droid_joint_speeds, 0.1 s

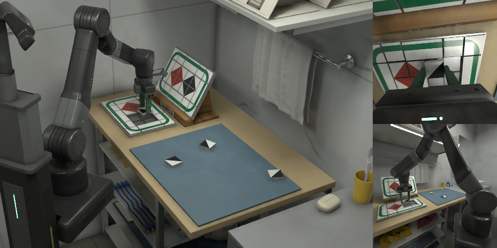R joints -3 41 83 0 57 39, 579 -38 44, 0 -1 -100, -59 -81 1, 47. Torso joints 347. Base. Camera -1330 -1089 1215, 79 36 -50, 42 -91 2

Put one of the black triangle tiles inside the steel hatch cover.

[0.00, 0.03, 0.02, 0.00, -0.05, 0.00, 0.66, 0.000, 0.000, 0.000, 0.00]
